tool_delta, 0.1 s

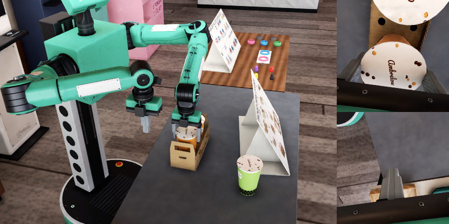R -110 720 1017, 0 100 1, 95 1 -32, 0. L 33 903 1206, -1 100 0, 95 1 -32, 89. Base. Camera 1028, -3 54 84, 100 5 0

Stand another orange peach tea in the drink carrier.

R500500500500500500500 L500499509500500500492 B500500500
